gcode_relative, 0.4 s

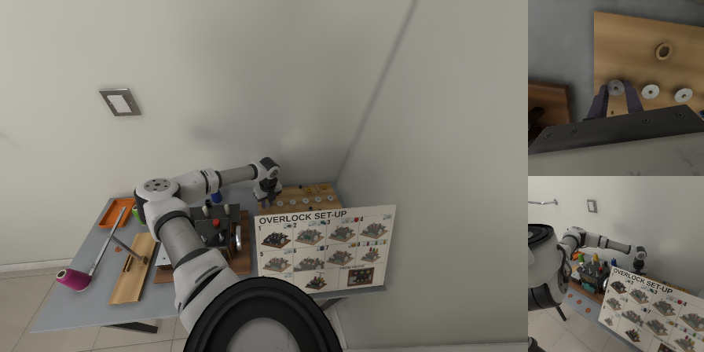R 732 -22 29, 0 1 -100, 45 -89 -1, 28. Base. Camera 250 -1 714, 69 -1 -72, -1 -100 0

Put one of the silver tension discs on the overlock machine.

G91 G1 X-2.4 Y2.5 Z19.5 A0.0 B0.0 C0.0 S1.4
